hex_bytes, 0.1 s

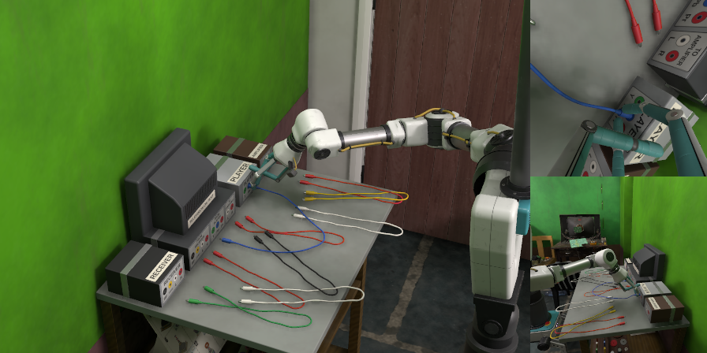R -35 1409 2029, -53 83 19, -78 -56 28, 40, tips 0 53 154, 11 6 200, -12 6 199. Base. Camera 1454, -1 56 83, 100 1 0

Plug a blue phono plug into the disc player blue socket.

8048017F5800800800C898008008008087FB7EE800800800800800800
